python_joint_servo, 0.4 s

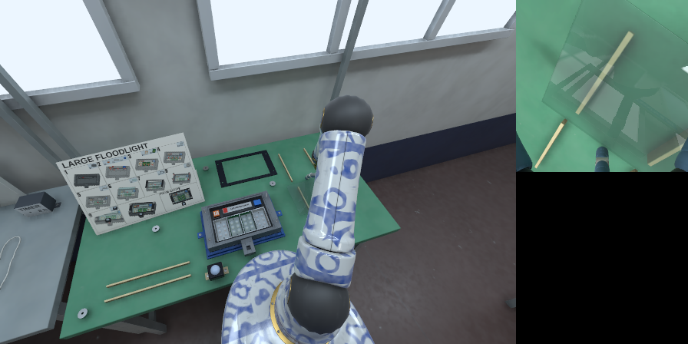R joints 30 49 -2 105 -45 21 -79, 449 -319 827, 1 -34 -94, 0 94 -34, 142, tips 0 -105 130, 92 53 131, -90 53 132. Torso joints 586. Base. Camera 14 129 1605, 61 -19 -77, -29 -96 0
arm.servo_j([0.518, 0.857, -0.036, 1.830, -0.789, 0.372, -1.381])
arm.gripper.move(0.142)
arm.move_thumb(0.000, -0.105, 0.130)
arm.move_index(0.092, 0.053, 0.131)
arm.move_middle(-0.090, 0.053, 0.132)
torso.move(0.586)
base.move(0.000, 0.000, 0.000)

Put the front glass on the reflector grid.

arm.servo_j([0.510, 0.874, -0.045, 1.824, -0.794, 0.361, -1.371])
arm.move_thumb(0.000, -0.104, 0.131)
arm.move_middle(-0.091, 0.053, 0.131)
